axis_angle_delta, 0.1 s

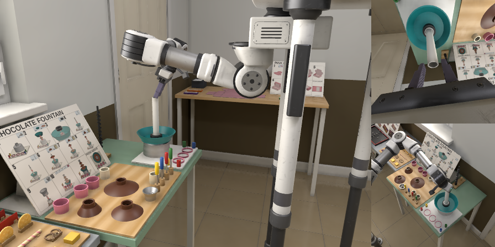R 655 -300 295, 41 5 -91, -13 99 0, 39. Base. Camera 176 947 562, 26 -92 -29, -96 -27 0

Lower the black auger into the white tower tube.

position: 3.5 1.7 1.4; rotation: -0.26 0.70 0.67 1.5; gripper: 2.9
base: 0.0 0.0 0.0
